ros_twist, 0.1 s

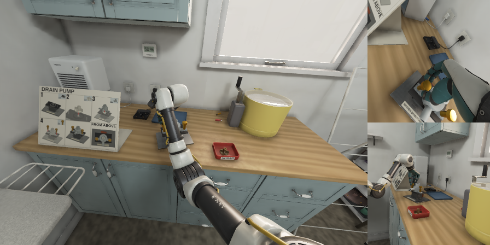R 637 -274 124, -1 -1 -100, 100 2 -1, 29, tips 14 24 125, 24 68 125, 6 68 125, -9 41 58, -22 41 53. Base. Head -32 28. Camera 121 -51 504, 69 -46 -55, -53 -85 5

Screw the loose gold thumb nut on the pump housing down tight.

twist: {linear: {x: 0.003, y: 0.003, z: -0.004}, angular: {x: 0.06, y: -0.03, z: 2.16}}
gripper: {position: 0.019}
thumb: {thumb_x: 0.000, thumb_y: 0.010, thumb_z: 0.000}
index: {index_x: 0.000, index_y: -0.010, index_z: 0.000}
middle: {middle_x: 0.000, middle_y: 0.000, middle_z: 0.000}
ring: {ring_x: 0.000, ring_y: 0.000, ring_z: 0.000}
little: {little_x: 0.000, little_y: 0.000, little_z: 0.000}
cmd_vel: {linear: {x: 0.000, y: 0.000}, angular: {z: 0.00}}
head: {pan: 0.00, tilt: 0.00}
